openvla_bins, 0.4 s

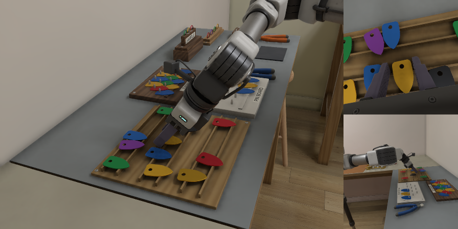R -16 45 718, -54 60 59, 35 -48 80, 40. Camera 1230, -4 -86 -50

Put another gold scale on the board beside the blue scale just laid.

128 128 128 128 128 128 71
